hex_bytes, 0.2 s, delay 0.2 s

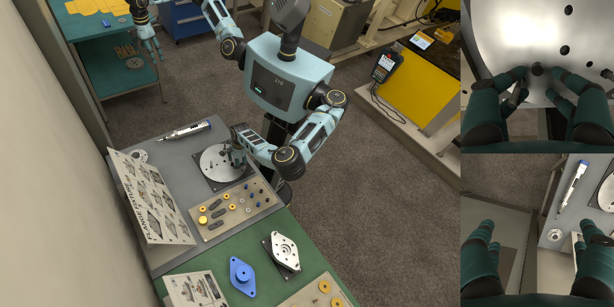R -311 683 1009, 0 100 0, 72 0 -69, 112, tips 19 -66 131, 19 66 131, -19 66 131, -19 -66 131. L 82 1056 721, 0 100 0, -45 0 90, 31, tips 19 26 130, 19 -22 130, -19 -20 130, -19 20 130. Base. Camera 1079, 4 81 59, 100 -5 0

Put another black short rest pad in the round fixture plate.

8008008008008008000008008008008008008008008008008008008007CD75A661800800800C408007F98028007ED80C8007D980880082B808800800800
